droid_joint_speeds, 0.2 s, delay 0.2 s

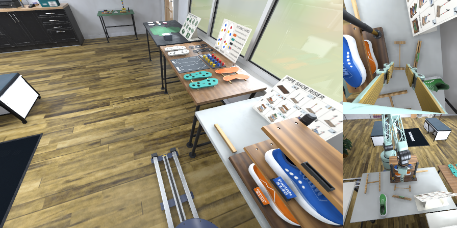R joints 21 20 114 0 48 122, 613 -222 295, -2 1 -100, 60 -80 -2, 45. Torso joints 23. Base. Head 37 48. Camera 42 258 731, 53 41 -74, 61 -80 0

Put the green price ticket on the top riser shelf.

[0.09, 0.37, -0.11, 0.00, -0.26, -0.09, 0.85, 0.000, 0.000, 0.000, 0.00, 0.00, 0.00]
